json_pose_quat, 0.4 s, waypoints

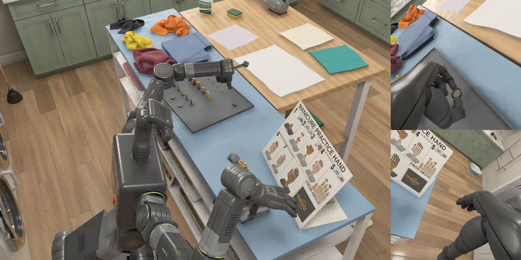R 412 -398 323, 0 0 -100, 100 0 0, 96, tips 15 -12 123, 21 106 124, 4 106 125, -13 107 122, -28 104 102. L 590 593 38, 13 0 -99, -1 -100 0, 8, tips 18 -30 107, 18 -62 109, 7 -44 67, -10 -40 60, -21 -40 55. Base. Camera 90 -1026 1296, 14 72 -68, 97 -23 -5
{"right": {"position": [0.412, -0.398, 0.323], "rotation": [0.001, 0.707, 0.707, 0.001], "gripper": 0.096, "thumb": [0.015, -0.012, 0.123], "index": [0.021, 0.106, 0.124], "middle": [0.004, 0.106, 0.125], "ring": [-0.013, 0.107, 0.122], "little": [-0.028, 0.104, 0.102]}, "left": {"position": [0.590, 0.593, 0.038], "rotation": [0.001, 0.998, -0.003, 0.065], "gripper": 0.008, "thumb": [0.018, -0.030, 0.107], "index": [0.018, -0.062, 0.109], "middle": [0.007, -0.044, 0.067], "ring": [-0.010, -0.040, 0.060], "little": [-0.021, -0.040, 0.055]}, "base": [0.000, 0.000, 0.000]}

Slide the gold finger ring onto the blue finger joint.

{"right": {"position": [0.412, -0.399, 0.322], "rotation": [0.000, 0.707, 0.707, 0.002]}, "left": {"position": [0.573, 0.513, 0.076], "rotation": [0.008, 0.990, -0.124, 0.063], "gripper": 0.000, "thumb": [0.018, -0.034, 0.105], "index": [0.018, -0.057, 0.105], "middle": [0.007, -0.045, 0.064], "ring": [-0.010, -0.041, 0.059], "little": [-0.021, -0.041, 0.052]}}
